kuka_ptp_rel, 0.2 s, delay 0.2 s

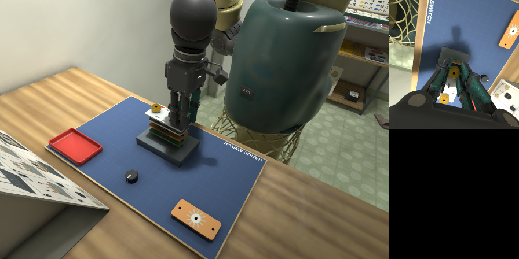R joints 160 1 33 112 -16 -53 119, 592 41 940, 1 -1 -100, 98 21 1, 22. Torso joints 409. Camera 927 346 1291, -59 -47 -65, -68 73 10

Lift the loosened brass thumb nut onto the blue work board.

PTP_REL {A1 -3.74, A2 4.30, A3 4.94, A4 0.11, A5 -7.26, A6 -2.79, A7 -18.44}
GRIP(0.3)
